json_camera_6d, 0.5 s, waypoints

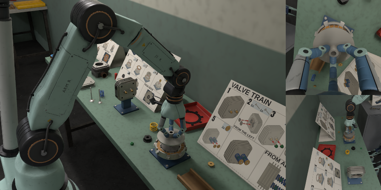R 109 148 1059, -2 86 50, 90 -20 39, 19, tips 0 -17 145, 16 9 145, -15 8 145. Base. Camera 769, 1 -87 -50
{"arm": {"position": [0.109, 0.148, 1.059], "rotation": [-0.438, -0.458, 0.773, 0.899, -0.205, 0.388], "gripper": 0.019, "thumb": [0.000, -0.017, 0.145], "index": [0.016, 0.009, 0.145], "middle": [-0.015, 0.008, 0.145]}, "base": [0.000, 0.000, 0.000]}

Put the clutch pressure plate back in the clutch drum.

{"arm": {"position": [0.109, 0.158, 1.065], "rotation": [-0.438, -0.458, 0.773, 0.899, -0.205, 0.387], "gripper": 0.005, "thumb": [0.000, 0.000, 0.136], "index": [-0.008, -0.004, 0.131], "middle": [0.008, -0.005, 0.129]}, "base": [0.000, 0.000, 0.000]}
